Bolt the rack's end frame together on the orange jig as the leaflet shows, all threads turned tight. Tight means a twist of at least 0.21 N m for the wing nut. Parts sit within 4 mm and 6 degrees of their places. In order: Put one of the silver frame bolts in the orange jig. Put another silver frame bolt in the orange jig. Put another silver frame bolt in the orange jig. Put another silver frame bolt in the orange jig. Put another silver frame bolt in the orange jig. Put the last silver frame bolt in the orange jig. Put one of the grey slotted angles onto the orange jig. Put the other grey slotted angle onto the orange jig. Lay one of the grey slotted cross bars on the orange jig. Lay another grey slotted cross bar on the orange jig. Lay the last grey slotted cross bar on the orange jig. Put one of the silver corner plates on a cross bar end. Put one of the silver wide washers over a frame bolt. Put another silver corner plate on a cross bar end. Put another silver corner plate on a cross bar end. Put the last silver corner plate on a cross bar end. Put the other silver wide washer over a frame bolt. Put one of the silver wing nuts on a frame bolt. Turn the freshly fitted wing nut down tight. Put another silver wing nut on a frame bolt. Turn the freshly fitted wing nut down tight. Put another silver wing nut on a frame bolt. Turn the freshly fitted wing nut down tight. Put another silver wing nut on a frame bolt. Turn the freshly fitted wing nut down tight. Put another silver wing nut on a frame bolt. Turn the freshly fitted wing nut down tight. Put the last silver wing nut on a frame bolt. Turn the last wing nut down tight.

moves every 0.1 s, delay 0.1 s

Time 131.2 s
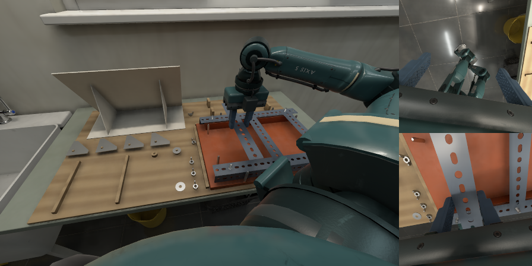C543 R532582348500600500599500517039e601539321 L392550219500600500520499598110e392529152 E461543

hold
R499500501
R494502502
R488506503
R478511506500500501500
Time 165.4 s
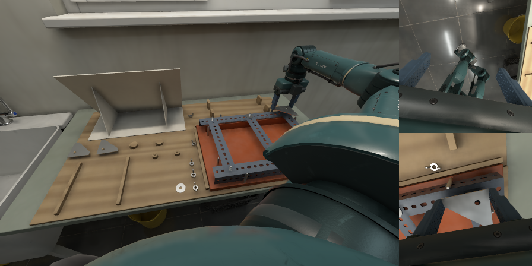C543 R591598399501600500599499517074e598540324 L392552219500600500520500598110e392531152 E461543

R500507500
R500508499
R500508500
R500507500
R500505500
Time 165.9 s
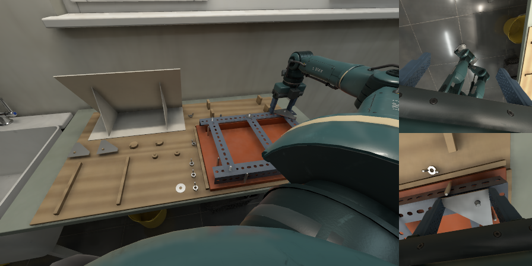C543 R591602399500600500599499517074e598540325 L392552219500600500520500598110e392531152 E461543

hold
R500501500
hold
R500501500500500500510
R500501500500500500508
hold
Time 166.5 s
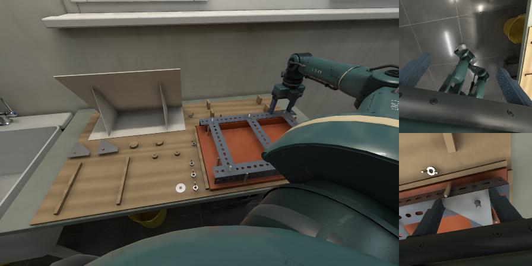C543 R591603399500600501599499517082e598540325 L392552219500600500520499598110e392531152 E461543

hold
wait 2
R499496500
R499489500
R500479500
R500473500
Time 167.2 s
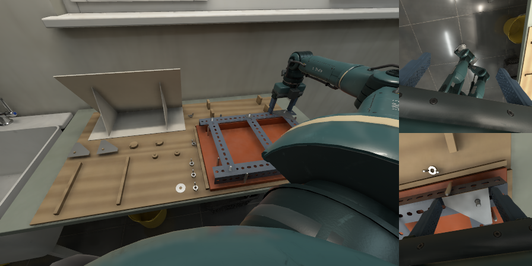C543 R591599399501600500599499517082e598540324 L392552219500600500520500598110e392531152 E461543

R500476500
R500484500
R501493500
hold
hold
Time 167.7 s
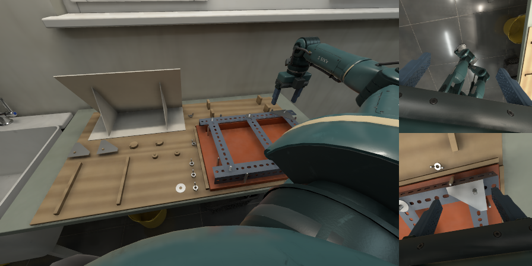C543 R591590399500600501599499517082e598539324 L392552219500600500520500598110e392531152 E461543

hold
B500501500
B501504500
B503509500
R499499500 B504513500
B505518500
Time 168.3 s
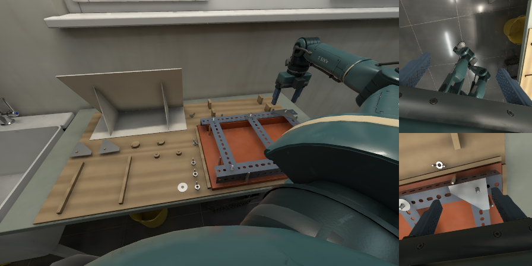C543 R591591399500600500599500517082e598539324 L392552219500600500520500598110e392531152 E461543

B506522500
B507525500
B508528500
B509531500
B510533499
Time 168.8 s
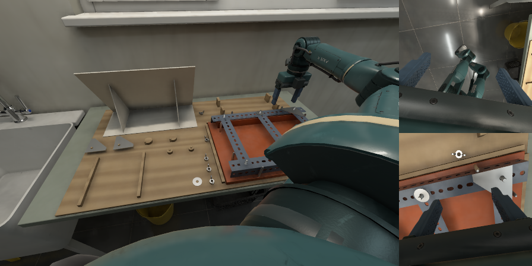C543 R591590399500600500599500517082e598539324 L392552219500600500520500598110e392531152 E461543

B510535499
B510536500
B510537500
B510537500
B510536500
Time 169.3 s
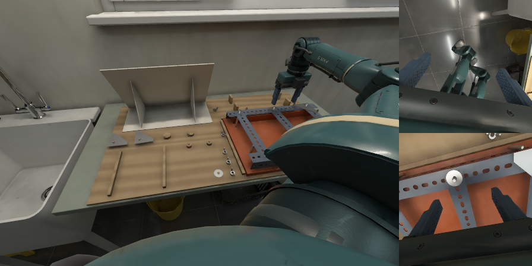C543 R591590399500600501599499517082e598539324 L392552219500600500520500598110e392531152 E461543

B510535500
B510534500
B509532500
B508529500
B508525499
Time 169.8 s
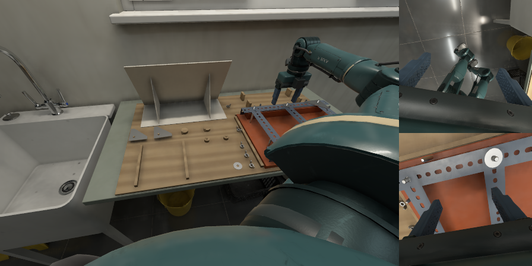C543 R591590399501600501599499517082e599539324 L392552219500600500520499598110e392531152 E461543

B507522499
B505518500
B504514500
B503510500
B501506500
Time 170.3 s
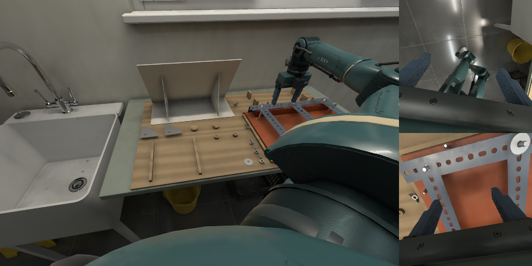C543 R591590399501600501599499517082e598539324 L392552219500600501520499598110e392531152 E461543

hold
hold
hold
hold
hold
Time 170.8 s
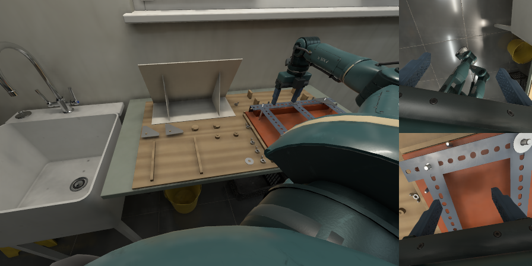C543 R591590399500600500599499517082e598539324 L392552219500600500520500598110e392531152 E461543

hold
hold
R500493500500500500503
R498483500500499500500
R493469499500495500500
R486460498500490500500
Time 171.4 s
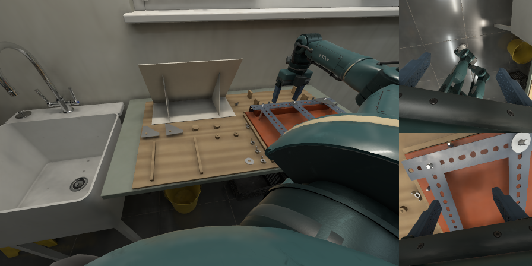C543 R590585399500600501598500519085e598539325 L392552219500600500520500598110e392531152 E461543

R474463496500481500500
R464474494499472500500
R458489494499467500500
R457501493499467500500
R457509492500467500500
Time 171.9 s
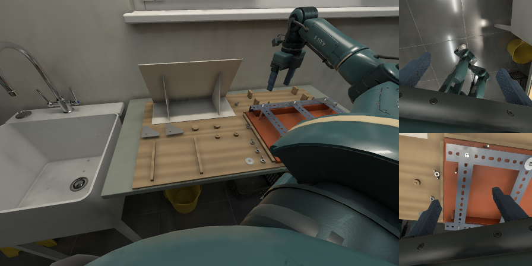C543 R573571396500600501579499561085e595539328 L392552219500600500520500598110e392531152 E461543

R456514492500467501500
R457515493499467501500
R456516493499467500500
R456516493500467500500
R457515493500467501500
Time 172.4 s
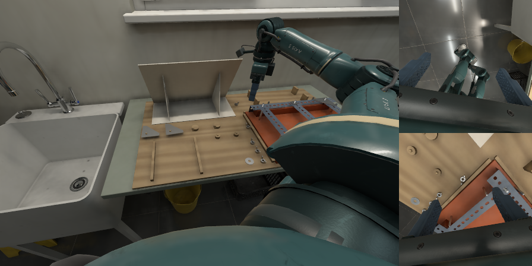C543 R549579391501600501527499596085e590541332 L392552219500600500520500598110e392531152 E461543

R458514492499467501500
R457515492499467500500e482504513
R457516493500467500500
R457515493500467501500
R457515492500467501500
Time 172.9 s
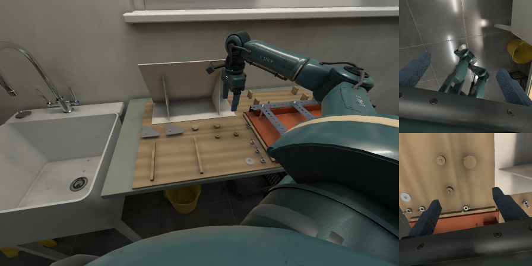C543 R525587387500600500464500593085e579544339 L392552219500600500520500598110e392531152 E461543

R457515493500467500500
R456515493500466500500
R457515493500466500500
R457515492500467500500
R457516492500467500500
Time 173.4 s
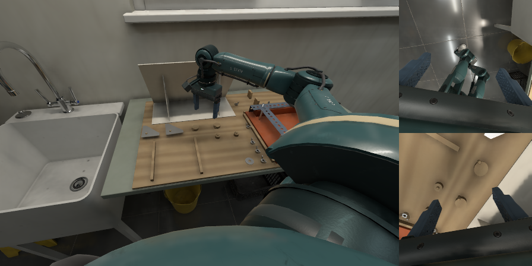C543 R501595383500600500415500553085e563549345 L392552219500600500520500598110e392531152 E461543

R457516493500467501500
R457517493500467501500
R459518493500468500500
R463518493500471500500
R473515495500479500500
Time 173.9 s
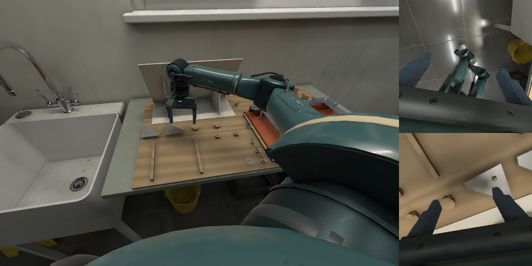C543 R478605378500600500400500494085e544554347 L392552219500600500520500598110e392531152 E461543

R485513497500488500500
R494507499500495501500
hold
R500500500
R500500500500500500500
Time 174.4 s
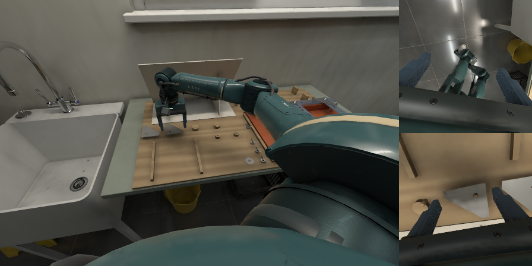C543 R472609377500600500403500477085e540555347 L392552219500600500520500598110e392531152 E461543

R500501500
R500504500
R501508499
R501511499
R500512499500501500500
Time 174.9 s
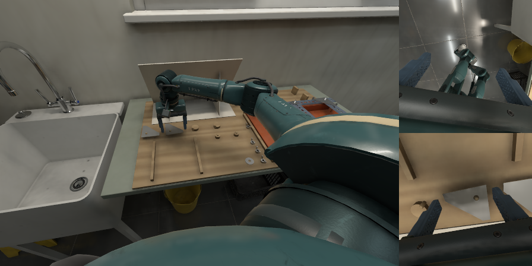C543 R472612377500600500403500477085e540556346 L392552219500600500520500598110e392531152 E461543

R500509500
R500505500
R500502500
hold
R500500500500500500460
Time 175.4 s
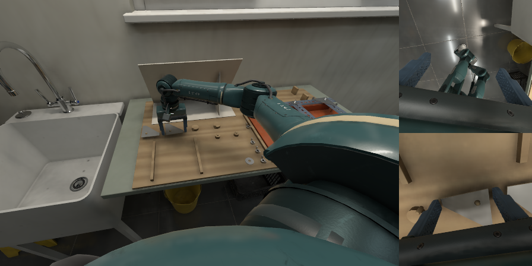C543 R472615377500600500402500478085e540557346 L392552219500600500520500598110e392531152 E461543

R500500500500500500460
R500500500500500500460
R500500500500500500490
R500500500500500500490
R500500500500500500490
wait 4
R500493500
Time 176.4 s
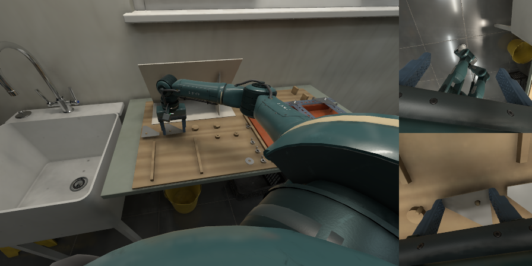C543 R472615377500600500402500478074e540557346 L392552219500600500520500598110e392531152 E461543

R500484500
R500474501
R500466501
R501456501500501500500
R504450501500502500500
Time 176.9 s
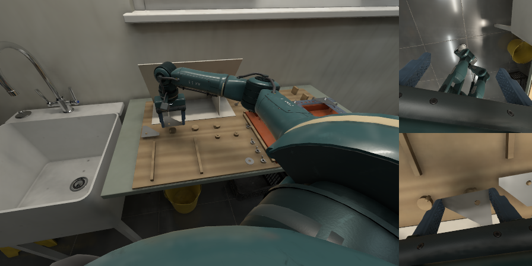C543 R472599377500600500402500479074e541551347 L392552219500600500520500598110e392531152 E461543

R512449503500505500500
R520452506500509499500
R530460509500513499500
R539468511500517500500
R546478512500520500500
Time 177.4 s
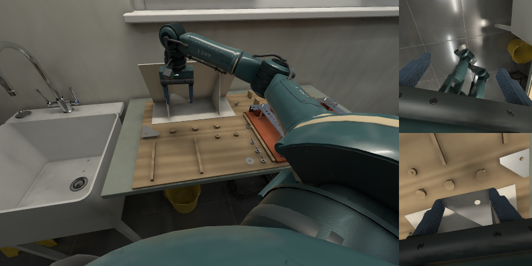C543 R485575381500600500400500499074e550542348 L392552219500600500520500598110e392531152 E461543

R549487514500521500500
R550493514500522500500
R551497514500523499500
R552498514500523499500
R552497514500522500500
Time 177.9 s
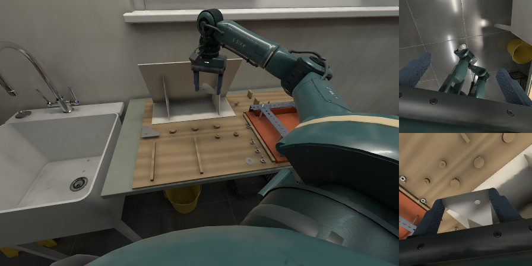C543 R513571389500600500408500540074e568540344 L392552219500600500520499598110e392531152 E461543

R552497514500522500500
R552497514500523499500
R551497514500523499500
R551497514501522500500
R552498514501522500500
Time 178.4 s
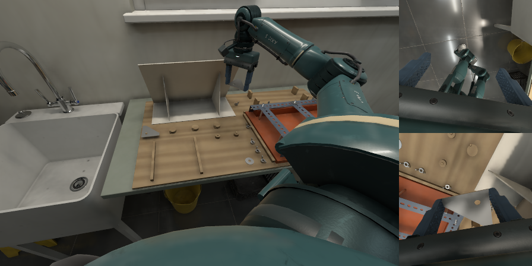C543 R542570397500600500434500575074e581539338 L392552219500600500520499598110e392531152 E461543

R552499514500522499500
R551503514500522499500
R549509513500522499500
R546520512501520499500
R539531510501517500500
